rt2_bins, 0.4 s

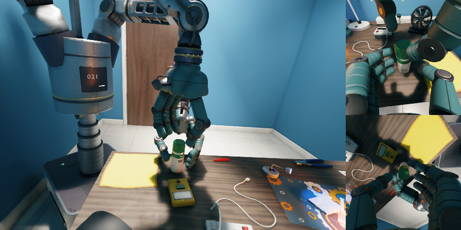R 807 -1 914, 0 -1 -100, -100 8 0, 73, tips 0 -52 232, 37 49 234, 0 49 234, -37 49 234. L 800 18 808, 58 -71 -40, -77 -64 0, 62, tips 0 46 232, 37 -45 234, 0 -45 234, -37 -45 234. Camera 1106 -400 1161, -60 72 -34, 74 66 9

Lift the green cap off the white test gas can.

0 129 127 124 128 128 128 163 128 128 128 128 128 128 128 128 128 128 128 128 129 127 128 128 128 128 193 128 123 128 128 132 128 128 132 128 128 132 128
